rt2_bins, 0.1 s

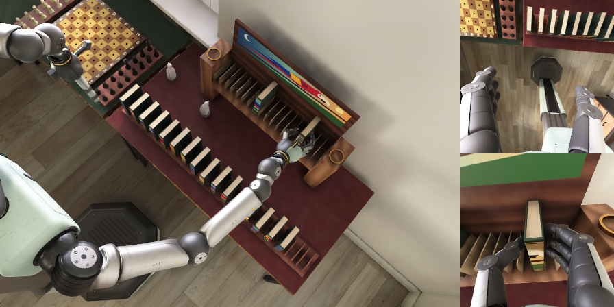R 883 -430 297, 92 -2 -39, -2 -100 1, 32, tips 0 -28 144, 23 21 147, 0 21 147, -23 21 146. L 434 189 507, 0 0 -100, 0 -100 0, 126, tips 0 76 145, 23 -74 147, 0 -74 147, -23 -74 147. Base. Camera 301 -487 1552, 26 16 -95, 67 -74 6

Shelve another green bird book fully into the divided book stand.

0 115 128 128 128 128 128 189 128 129 128 128 128 128 128 128 128 128 128 128 128 128 128 128 128 128 0 128 128 128 128 128 128 128 128 128 128 128 128 128 128 128
